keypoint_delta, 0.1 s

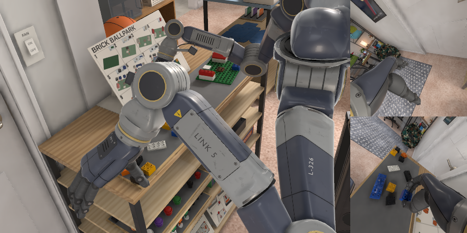R -104 650 979, 0 100 1, -65 1 -76, 26, tips 15 24 124, 24 65 125, 6 66 125, -10 41 58, -21 41 53. L -154 460 394, 0 100 0, 95 0 31, 96, tips 15 12 123, 21 -106 124, 4 -106 125, -13 -107 122, -28 -104 102. Base. Camera 755, -5 60 80, 100 9 0

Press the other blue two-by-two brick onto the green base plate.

R533484532495500483506499512t502525492i498488497m500489496r500501499l500501498 L500500500500500501500500501 B500500500
